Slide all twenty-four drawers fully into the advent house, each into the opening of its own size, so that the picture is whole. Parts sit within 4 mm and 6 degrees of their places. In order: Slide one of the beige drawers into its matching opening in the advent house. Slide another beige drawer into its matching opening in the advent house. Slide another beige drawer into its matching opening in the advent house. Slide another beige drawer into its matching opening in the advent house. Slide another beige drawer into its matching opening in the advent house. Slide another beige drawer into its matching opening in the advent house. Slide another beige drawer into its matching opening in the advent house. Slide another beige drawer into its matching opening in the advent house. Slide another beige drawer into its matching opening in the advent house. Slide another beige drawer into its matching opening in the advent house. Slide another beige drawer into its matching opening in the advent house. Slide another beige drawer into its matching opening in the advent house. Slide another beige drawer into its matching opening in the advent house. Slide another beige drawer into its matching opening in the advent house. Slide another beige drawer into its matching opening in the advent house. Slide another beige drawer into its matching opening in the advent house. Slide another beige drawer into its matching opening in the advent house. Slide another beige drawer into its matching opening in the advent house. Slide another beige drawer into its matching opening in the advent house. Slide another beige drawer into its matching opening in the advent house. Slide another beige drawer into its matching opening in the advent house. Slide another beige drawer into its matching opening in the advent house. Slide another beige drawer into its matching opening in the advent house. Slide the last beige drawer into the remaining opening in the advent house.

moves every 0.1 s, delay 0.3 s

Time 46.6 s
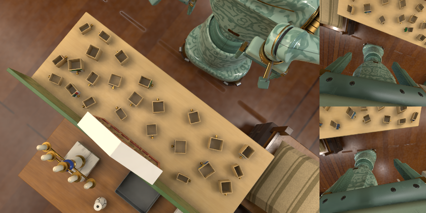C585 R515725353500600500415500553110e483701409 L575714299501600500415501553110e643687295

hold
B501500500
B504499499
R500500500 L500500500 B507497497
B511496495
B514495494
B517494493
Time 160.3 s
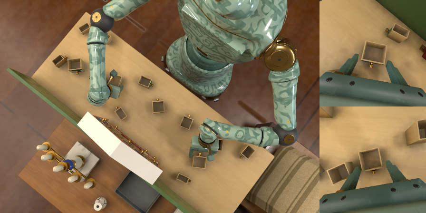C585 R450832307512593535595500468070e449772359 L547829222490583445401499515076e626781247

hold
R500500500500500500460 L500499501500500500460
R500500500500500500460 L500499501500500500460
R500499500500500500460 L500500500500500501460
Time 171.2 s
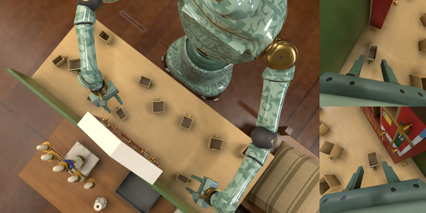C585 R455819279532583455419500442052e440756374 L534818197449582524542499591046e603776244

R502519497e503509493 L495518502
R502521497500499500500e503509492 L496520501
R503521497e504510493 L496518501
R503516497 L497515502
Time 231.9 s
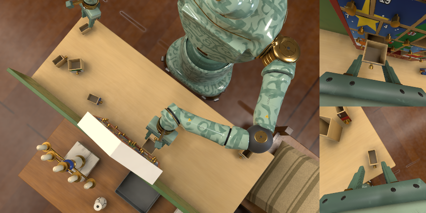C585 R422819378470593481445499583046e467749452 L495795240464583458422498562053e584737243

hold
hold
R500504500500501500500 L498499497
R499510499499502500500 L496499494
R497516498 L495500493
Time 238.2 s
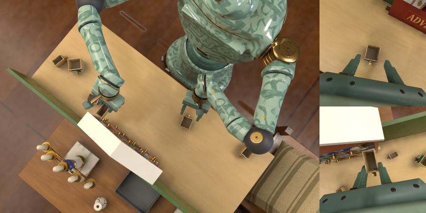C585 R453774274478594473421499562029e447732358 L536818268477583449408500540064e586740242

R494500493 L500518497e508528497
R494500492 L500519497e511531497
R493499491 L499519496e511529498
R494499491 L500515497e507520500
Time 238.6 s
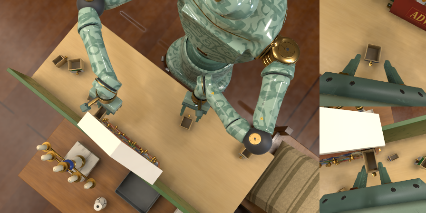C585 R450774271478594472421500562029e447733356 L536824267477583449408500540064e588748241

R494499493 L500509499
R496499496 L500505500
R499499498 L500503500
hold
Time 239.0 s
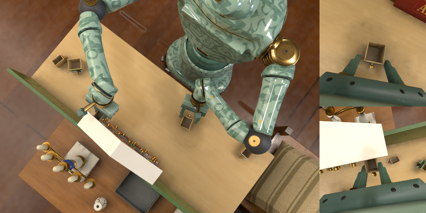C585 R447774267478594472421500562029e449733353 L535830265477583449408499540064e590757241

hold
R500499501500500500510 L500499501500500500460
R500500501500500500507 L500499501500500500460
L500500500500500500460
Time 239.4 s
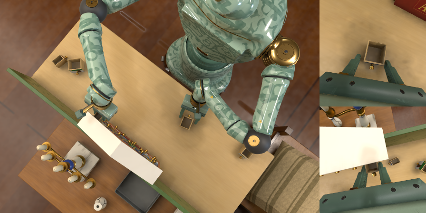C585 R447774267478593472421500562029e449733352 L535831265477583449408499540064e591757241

L500500500500500500490
R501499501 L501499500500500500490
R504499505 L501497500500500500490
R507499509499500501500 L500493500
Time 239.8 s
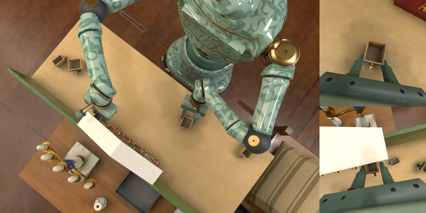C585 R446774267478593472421500562036e449733352 L535831265477583449408499540047e590757241

R509498512495500505500 L500486501
R509497513491500507500 L500480501
R507496509490500507500 L500476501
R503497504492500506500 L500475500
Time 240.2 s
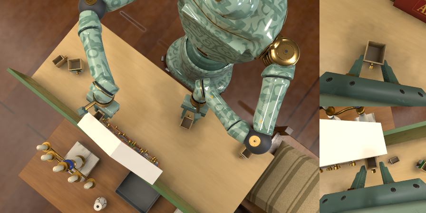C585 R449774270475592469421499562036e447733356 L535828265477583449409499540047e591755241

R501498500494500505500 L501479500
R500498499496500503482 L500484500
R500499500498500502500 L500491500
hold
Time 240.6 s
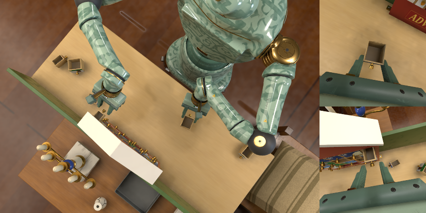C585 R451772272467585459422500562036e445734361 L535819265477583449409499540047e592749240

R501500501
hold
R500499501
hold
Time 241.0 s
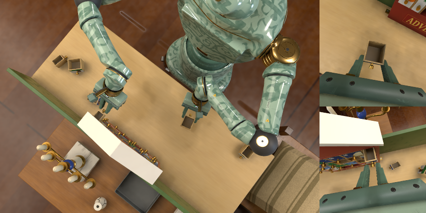C585 R451772272465583456422499562018e444734362 L535816265477583449408499540047e592746240

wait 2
R496499495
R492499490
R491500487
R490500486
R492499489
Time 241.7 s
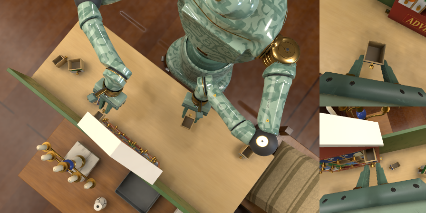C585 R450772271465583456422499562018e444734362 L535816265477583449408499540047e592746240

R494499493
R497499496
R500499500
R505499507
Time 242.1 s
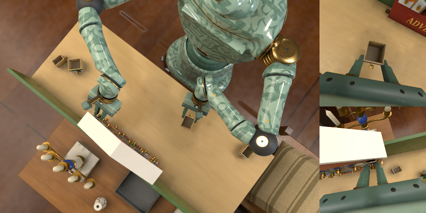C585 R445772265465583457422499562018e446736358 L535816265477583449408500540047e592746240

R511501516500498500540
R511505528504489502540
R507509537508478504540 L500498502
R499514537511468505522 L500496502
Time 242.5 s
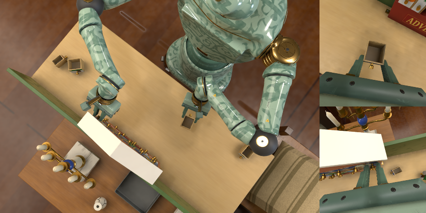C585 R446772266465583456422499562018e446736358 L535816265477583449408499540047e592746240

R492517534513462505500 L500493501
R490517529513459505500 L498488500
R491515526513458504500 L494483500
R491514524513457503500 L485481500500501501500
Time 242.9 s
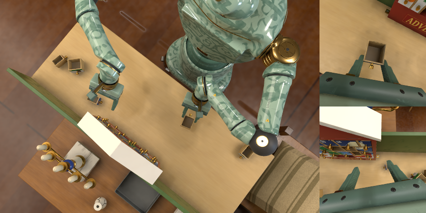C585 R449776280474586455407490535076e440739371 L535815266477583449408499540047e592745240

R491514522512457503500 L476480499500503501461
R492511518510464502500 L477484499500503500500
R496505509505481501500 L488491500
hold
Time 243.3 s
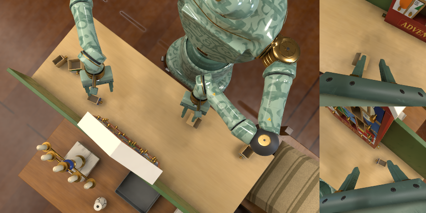C585 R444784293498594466409484462076e438746382 L530808265476583449409499541037e589739241

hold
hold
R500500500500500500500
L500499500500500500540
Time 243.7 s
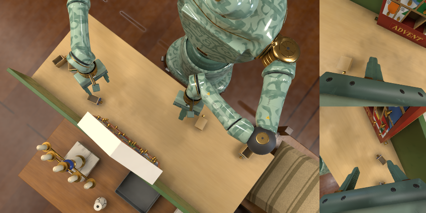C585 R442786297505596472422487439076e438747382 L525804265475583450410499543000e587738242

L500499500500500500540
L500499501500500500540
L501500501500500500540
L501500500500500500540
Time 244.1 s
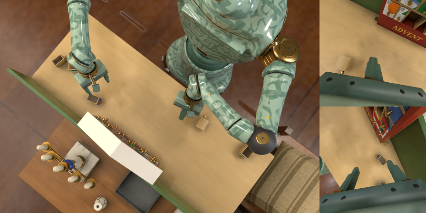C585 R442786296505596472422487439076e438747382 L525804265475583450410499543025e588738242

L501500500500500500512
hold
R500499501
hold
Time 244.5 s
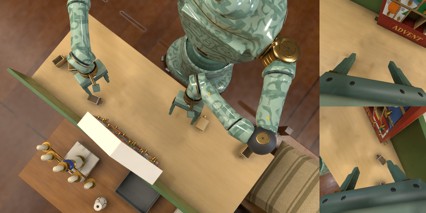C585 R442786296505596472422487439076e438747382 L525804265475583450410499543090e588738242

hold
R501500500500501500476 L501499500500500500478
R500504498499506499500 L504500499501503499500
R498509495499514498500 L508501498502507499500
R496514492498526498500 L514502497504513497500
R495517490497537497500 L518503495505520496500
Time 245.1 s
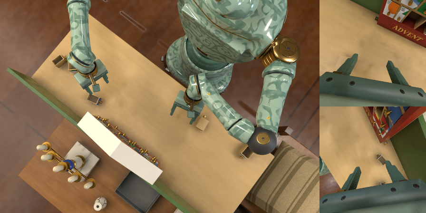C585 R442787296505596472421487441053e438747382 L526804265475583450410499544068e588738242

R495517491495543497500 L519503496506527496500
R495515492494544497500 L519503497506531497500
R494514494494545498500 L517504497506533499500
R494513495494546499500 L516505498505534501500
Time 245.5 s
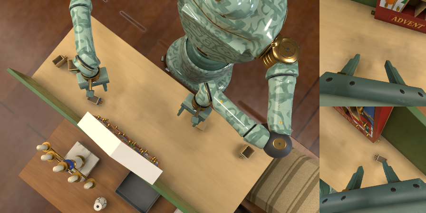C585 R440795292492594468401489491052e438749381 L533806263467588466428499569068e609744238

R494513496493546501500 L515505499504534503500
R495514497493547502500 L515505499503535505500
R495513498494546503500 L515505497502534508500
R494513498495546504500 L514506495501533510500
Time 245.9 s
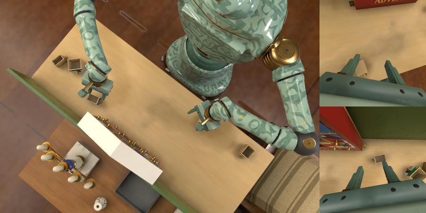C585 R437801290471591472419492558052e439749375 L540808262455589493471492595068e634750241

R495515498495547505500 L515507494500532513500
R496517499496547505500 L516507494499530514500
R497518500497544506500 L517508495498527514500
R498519500498540506500 L516510496498522514500
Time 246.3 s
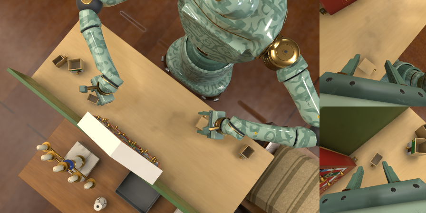C585 R435806289453588489468494595052e442748365 L546810260446583517515489598068e646752246

R499518500498529504500 L510511498499514510500
R500514500499516502500 L504510500499506504500
R500508501 L500505502499502501500
R500502501500501501500
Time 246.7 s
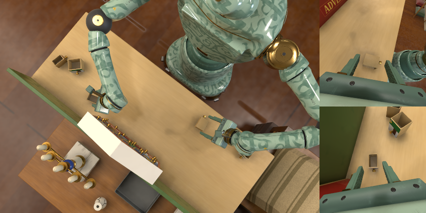C585 R433815288448583519530498595052e451749348 L553814257440571536549498587068e655754252

L500500501
hold
hold
L499503501
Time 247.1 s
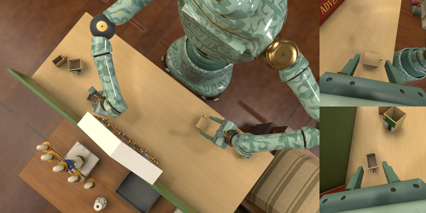C585 R433818288448582523539499592052e454751344 L553816257439570537552500585068e655755252

L498507502
L498512503
L498515503
L497516502
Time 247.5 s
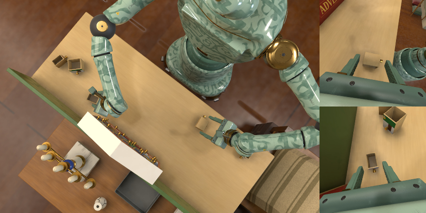C585 R433818288448582523539499592052e454751344 L552818257440570537552500585068e654756252

L497515502
L498512502
L498508502
L499504501
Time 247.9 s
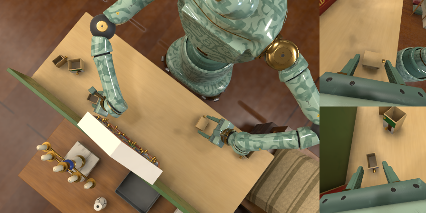C585 R433818288448582523539499592052e454751344 L551824258440570537552500585068e652758251

L500503500
hold
hold
L500499501500500500460
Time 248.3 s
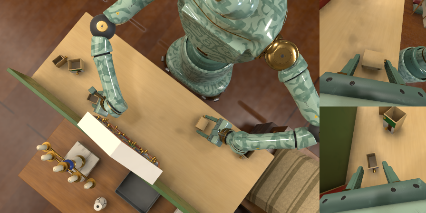C585 R433818288448582523539499592052e454751344 L550828259440570537552500585068e650760250

L500499501500500500460
L500499501500500500460
L500499500500500500490
L501499500500500500490
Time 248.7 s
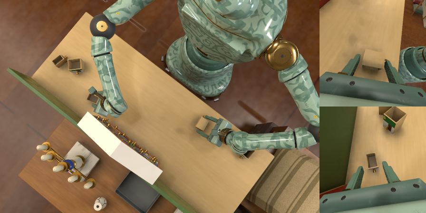C585 R433818288448582523539499592052e454751344 L550828259440570537552500585053e650760250

L501497500500500500490
L500493501
L500487501
L500481500
L500476501e505488501
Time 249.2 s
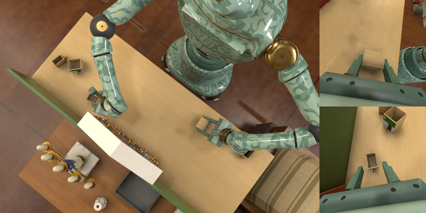C585 R433818288448582523539499592052e454751344 L550827259440570537552500585051e651760250

L500475501
L500478501
L500483500
L500490500
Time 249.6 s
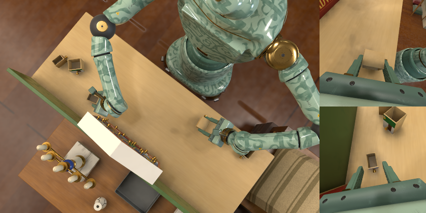C585 R433818288448582523539499592052e454751344 L550820259440571537552500585051e652757250

hold
hold
hold
R501493500499499500531 L500492501499500499500
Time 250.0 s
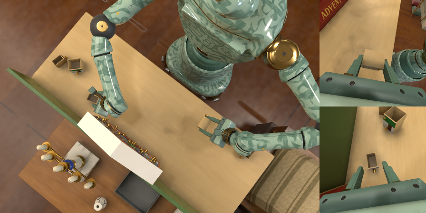C585 R433818288448582523539499592052e454751344 L550813259440571537552500585051e653754251

R500486500499496499500 L499485501497500496500
R497485501500485498500 L492488502492499486500
R495489501500472497500 L483496501486498475500
R493493502499464496500 L481501499481497468500e431480469
R492497502500461495500 L484502498480496465500e417470474
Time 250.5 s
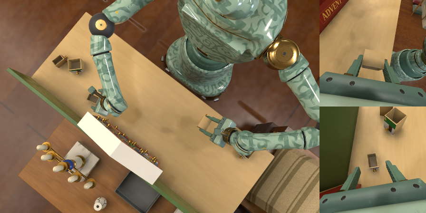C585 R433814288447583519534499594083e451749347 L550809259444575535552500585051e650752249

R494499502501459495500 L487502497479496464500e408465484
R496502503501459496500 L489502498480497464500e402465498
R496505503502459496500 L489503498481497464500e400467513
R496506503503459496500 L488503499481496463500e401474527
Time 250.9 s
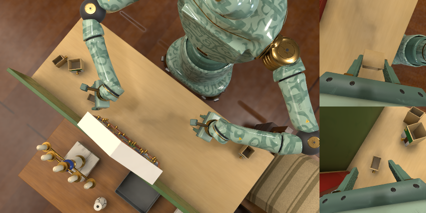C585 R430812289451587490479499598083e442751365 L542809259486599509548499588051e616741238

R497508504503461497500e496504524 L487503500483497465500e406487539
R499509504503465498500 L486504502485497468500
R501510502502477499500 L489507502490498479500
R501510500501488500500 L494510502495500489500e473516518
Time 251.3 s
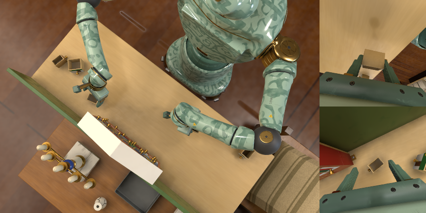C585 R429814290471590468426499567083e439755379 L537811258540590481542500591051e574731249

R502506499500495500500 L499507500498500496500e491512505
L501502500499500499500
R500499501
L500500501
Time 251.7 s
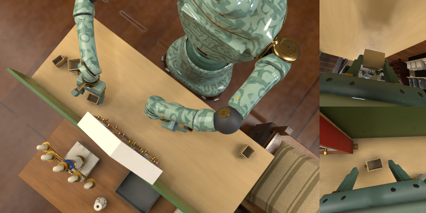C585 R429819291483591463409499541083e439757382 L533815259564572472540500592051e558736259

hold
hold
R501504500 L501505501
R501509499500499500500 L501512501
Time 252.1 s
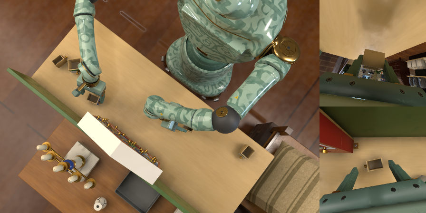C585 R429819291483591463409500541083e439757382 L533815259564571471540501592051e558736259

R501516498 L500519500e499520498
R501520497 L500522500e501527496
R500521497 L501522500e500525498
R500520498 L501521500
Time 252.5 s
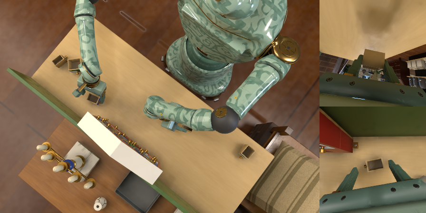C585 R429821291483591463409500541083e439758381 L534818259564571471540501592051e557738259

R499515498 L500515500
R500510499 L500510501
R500505499 L501506501
R501503500 L501502500
